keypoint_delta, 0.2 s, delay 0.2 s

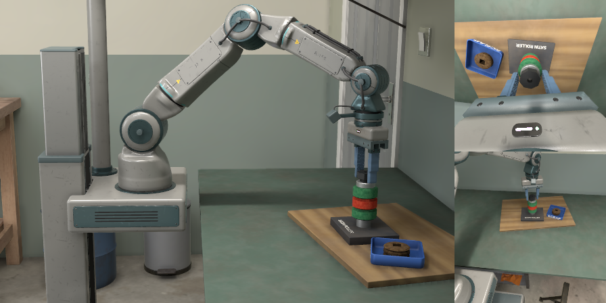R 328 389 1512, 0 100 0, -30 0 95, 50. Base. Camera 549, 0 22 98, 100 0 0

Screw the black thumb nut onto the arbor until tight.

R501500501544500541457500459
